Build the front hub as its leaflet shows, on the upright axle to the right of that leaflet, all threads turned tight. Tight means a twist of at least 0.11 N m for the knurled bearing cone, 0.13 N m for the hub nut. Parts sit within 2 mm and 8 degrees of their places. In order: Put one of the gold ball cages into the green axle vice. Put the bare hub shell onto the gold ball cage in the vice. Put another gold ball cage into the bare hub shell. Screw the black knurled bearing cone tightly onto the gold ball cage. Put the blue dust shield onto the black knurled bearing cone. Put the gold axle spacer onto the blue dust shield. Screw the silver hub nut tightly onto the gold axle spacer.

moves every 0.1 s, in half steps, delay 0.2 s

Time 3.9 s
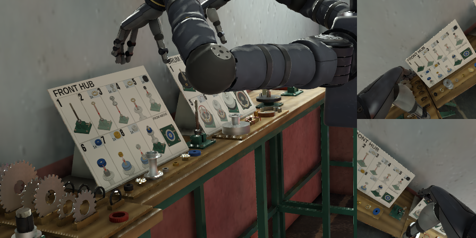C513 R519544693500600500416500554096t515488623i521606624m504606625r487607622l472604602e596519733 L479544602500600500584500446096t515512623i521394624m504394625r487393622l472396602e514542524

hold
B498500505
B494500519
L501500498 B488500537
R502498493 L502498491 B483499553
R502496489 L504498489 B479499563
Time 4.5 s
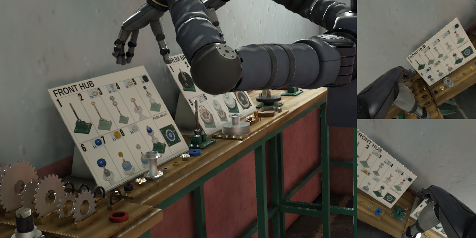C513 R516545687500600499413500550096t515488623i521606624m504606625r487607622l472604602e592519730 L481544594500600500587500450096t515512623i521394624m504394625r487393622l472396602e521542518

B478499566
B479499562
B482499554
B487499540
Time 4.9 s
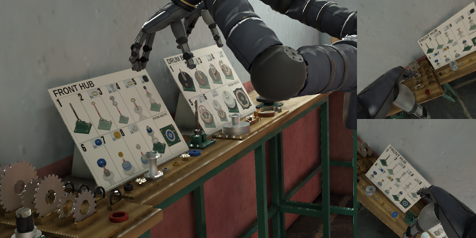C513 R513544659500600500406500533096t515488623i521606624m504606625r487607622l472604602e579519717 L496544561500600500594500467096t515512623i521394624m504394625r487393622l472396602e549542495

R499502504 B493500521
L497502505
R498502509 L496502507
hold
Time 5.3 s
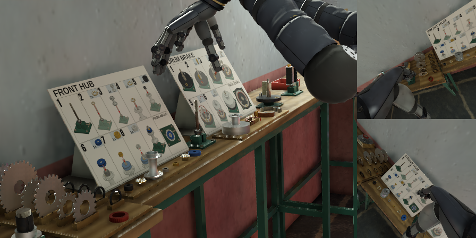C513 R513544649500600500403500525096t515488623i521606624m504606625r487607622l472604602e574519711 L504544550500600500597500475096t515512623i521394624m504394625r487393622l472396602e561542488

L500498502
hold
hold
hold
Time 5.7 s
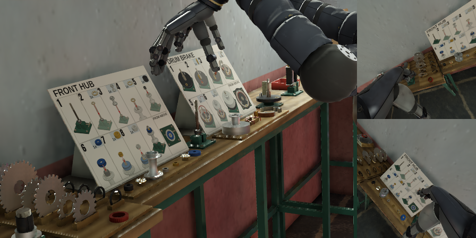C513 R513544650500600500403500526096t515488623i521606624m504606625r487607622l472604602e574519712 L503544551500600500597500474096t515512623i521394624m504394625r487393622l472396602e560542488

hold
hold
hold
hold
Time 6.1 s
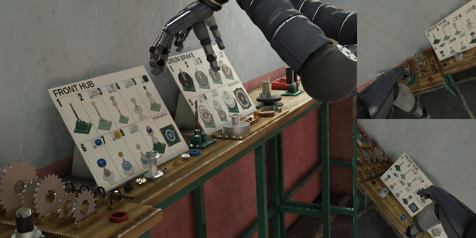C513 R513544650500600500403500526096t515488623i521606624m504606625r487607622l472604602e574519712 L503544551500600500597500474096t515512623i521394624m504394625r487393622l472396602e560542488

Ri499500500m500493500r500499500
Ri497500500m500467494r500480501l501492504
Ri495500500m501444473r501448487l503463506
Ri495500500m502448456r502437457l507439486
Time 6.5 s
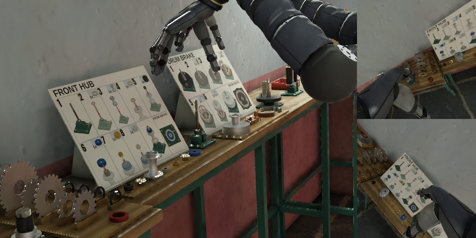C513 R513544650500600500403500526096t515488623i521606624m504602625r487606622l472604602e574519712 L503544551500600500597500474096t515512623i521394624m504394625r487393622l472396602e560542488

Rm502470460r502456447l507444457
Rm501491477r502484459l505472452
Rm501498492r501498486l501496470
Rm500500494r500500498l500501493
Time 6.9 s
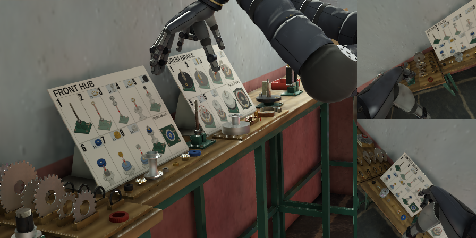C513 R513544650500600500403500526072t515488623i515605624m506544580r490540572l480537570e574519712 L503544551500600500597500474096t515512623i521394624m504394625r487393622l472396602e560542488

Rr500500498l500500498
Rm500500497r500501496l500500498
Rl500500498
hold
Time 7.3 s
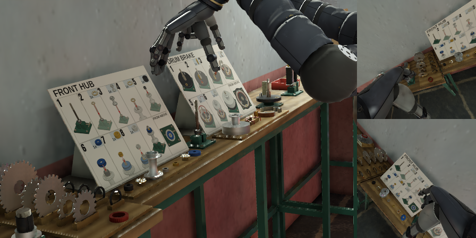C513 R513544650500600500403500526072t515488623i515605624m506544574r490540568l479539561e574519712 L503544551500600500597500474096t515512623i521394624m504394625r487393622l472396602e560542488

hold
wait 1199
B500500508
B500500524
R500500498 L501500498 B500500541
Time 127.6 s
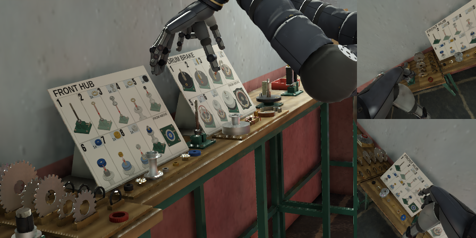C513 R512544649500600500403500525072t515488623i515605624m506544574r490541566l479539560e574519712 L503544550500600500597500475096t515512623i521394624m504394625r487393622l472396602e561542488

B500500547
B500500540
B500500522
hold
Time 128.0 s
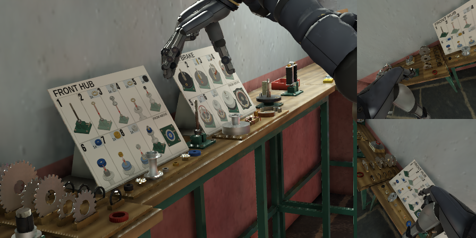C513 R508544633500600500401500513072t515488623i515605624m506544574r490541566l479539560e561519703 L511544534500600500599500487096t515512623i521394624m504394625r487393622l472396602e576542479

R500500510 L498498511
hold
L500500498
hold
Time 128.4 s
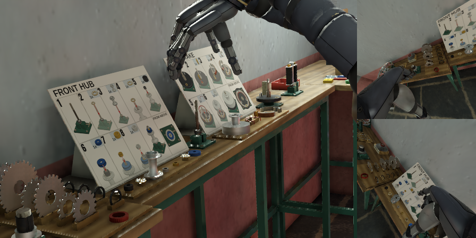C513 R508544633500600500401500512072t515488623i515605624m506544574r490541566l479539560e560519702 L512544534500600500599500488096t515512623i521394624m504394625r487393622l472396602e577542479

hold
hold
hold
hold
